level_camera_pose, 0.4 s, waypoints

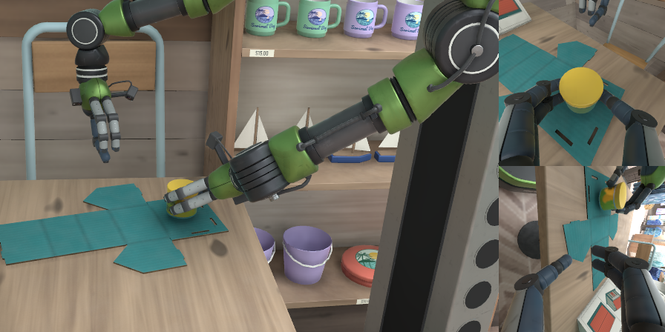R -226 561 1220, 32 65 -69, 28 -76 -59, 28, tips 0 -23 145, 12 22 146, -12 22 146. L -64 587 1099, -70 58 42, 55 7 83, 47, tips 0 32 145, 12 -34 147, -12 -32 147. Base. Camera 1384, 3 43 90, 100 -8 0
R444640555532565431528424441028t500500500i500500500m500500500 L484647525430558542555507583047t500500500i500500500m500500500 B500500500

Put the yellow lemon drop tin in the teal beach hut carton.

L484649525430558542556507583033t500487497i500511498m500511498
